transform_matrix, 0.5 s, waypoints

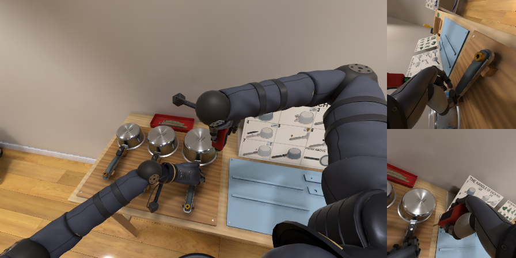R 426 -248 1030, 0 0 -100, 59 -81 0, 36, tips 16 28 124, 22 78 125, 4 79 125, -12 78 121, -28 84 110. L 415 -156 841, 44 -36 -82, 56 83 -6, 0, tips 18 -37 107, 19 -56 108, 6 -43 74, -10 -40 66, -21 -39 60. Base. Head -23 46. Camera 125 -32 1435, 64 -27 -72, -39 -92 0
right matrix: 0.806 0.591 0.000 0.426 0.591 -0.806 -0.003 -0.248 -0.002 0.002 -1.000 1.030; gripper: 0.036; thumb: 0.016 0.028 0.124; index: 0.022 0.078 0.125; middle: 0.004 0.079 0.125; ring: -0.012 0.078 0.121; little: -0.028 0.084 0.110
left matrix: -0.700 0.561 0.442 0.415 0.433 0.826 -0.362 -0.156 -0.568 -0.062 -0.820 0.841; gripper: 0.000; thumb: 0.018 -0.037 0.107; index: 0.019 -0.056 0.108; middle: 0.006 -0.043 0.074; ring: -0.010 -0.040 0.066; little: -0.021 -0.039 0.060
base: 0.000 0.000 0.000
head: -0.400 0.799

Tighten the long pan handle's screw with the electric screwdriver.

right matrix: 0.754 0.657 0.002 0.441 0.657 -0.754 -0.002 -0.181 0.000 0.003 -1.000 1.015; gripper: 0.021; thumb: 0.018 0.062 0.109; index: 0.020 0.056 0.120; middle: 0.004 0.067 0.122; ring: -0.012 0.072 0.120
left matrix: -0.699 0.561 0.443 0.414 0.432 0.825 -0.363 -0.156 -0.569 -0.063 -0.820 0.841; index: 0.018 -0.057 0.108; ring: -0.010 -0.041 0.066; little: -0.021 -0.040 0.059
base: 0.000 0.000 -0.001
head: -0.402 0.798
